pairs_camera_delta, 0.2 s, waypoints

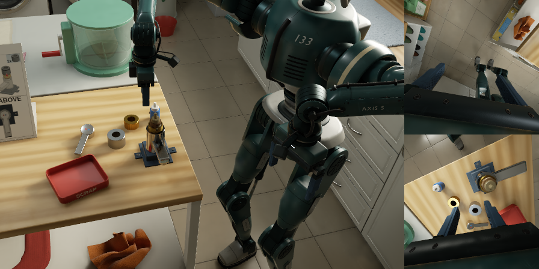R -170 -116 1370, -7 74 66, 15 67 -73, 53. L 200 96 1027, -6 75 66, -56 -57 59, 110. Base. Camera 1023, 7 -75 -66

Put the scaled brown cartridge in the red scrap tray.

R: position x=+24 y=+15 z=-31 rotation rx=-0.4 ry=+4.9 rz=+4.3 | L: position x=+0 y=+0 z=+0 rotation rx=+0.0 ry=+0.0 rz=+0.0
